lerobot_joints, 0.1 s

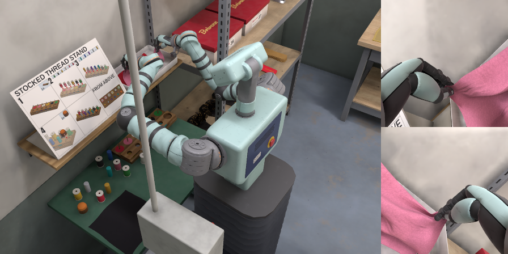R joints 49 16 5 101 41 -96 42, 619 -219 508, 52 9 -85, 85 -1 52, 0, tips 8 46 101, 17 33 102, 3 54 106. L joints 88 24 -62 79 50 -94 102, 628 -29 513, 52 1 -85, -85 -2 -52, 0, tips 13 -35 103, 20 -43 105, 4 -41 104. Torso joints 401. Base. Camera -491 890 1544, 45 -54 -71, -78 -62 -2
{"right_j1.pos": 49.2, "right_j2.pos": 16.4, "right_j3.pos": 5.4, "right_j4.pos": 101.2, "right_j5.pos": 40.5, "right_j6.pos": -96.4, "right_j7.pos": 41.7, "right_grip.pos": 0, "right_thumb_x.pos": 7.9, "right_thumb_y.pos": 46.3, "right_thumb_z.pos": 101.4, "right_index_x.pos": 16.8, "right_index_y.pos": 32.6, "right_index_z.pos": 101.6, "right_middle_x.pos": 2.6, "right_middle_y.pos": 54.2, "right_middle_z.pos": 106.3, "left_j1.pos": 88.4, "left_j2.pos": 23.6, "left_j3.pos": -62.2, "left_j4.pos": 78.9, "left_j5.pos": 50.4, "left_j6.pos": -93.7, "left_j7.pos": 102.4, "left_grip.pos": 0, "left_thumb_x.pos": 13.0, "left_thumb_y.pos": -34.8, "left_thumb_z.pos": 103.2, "left_index_x.pos": 19.7, "left_index_y.pos": -43.0, "left_index_z.pos": 105.3, "left_middle_x.pos": 4.2, "left_middle_y.pos": -41.1, "left_middle_z.pos": 103.8, "t1.pos": 401.2, "forward.pos": 0.0, "left.pos": 0.0, "turn_left.pos": 0.0}

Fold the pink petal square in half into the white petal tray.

{"right_j1.pos": 49.0, "right_j2.pos": 16.3, "right_j3.pos": 4.9, "right_j4.pos": 99.3, "right_j5.pos": 39.5, "right_j6.pos": -94.3, "right_j7.pos": 41.1, "right_grip.pos": 0, "right_thumb_x.pos": 15.2, "right_thumb_y.pos": 59.7, "right_thumb_z.pos": 94.5, "right_index_x.pos": 15.8, "right_index_y.pos": 24.7, "right_index_z.pos": 96.8, "right_middle_x.pos": 3.7, "right_middle_y.pos": 43.5, "right_middle_z.pos": 101.6, "left_j1.pos": 88.4, "left_j2.pos": 23.2, "left_j3.pos": -63.7, "left_j4.pos": 76.7, "left_j5.pos": 49.6, "left_j6.pos": -90.7, "left_j7.pos": 102.0, "left_grip.pos": 0, "left_thumb_x.pos": 15.0, "left_thumb_y.pos": -51.4, "left_thumb_z.pos": 95.8, "left_index_x.pos": 16.2, "left_index_y.pos": -29.1, "left_index_z.pos": 98.7, "left_middle_x.pos": 3.9, "left_middle_y.pos": -37.3, "left_middle_z.pos": 101.8, "t1.pos": 402.8, "forward.pos": 0.1, "left.pos": 0.0, "turn_left.pos": 0.0}
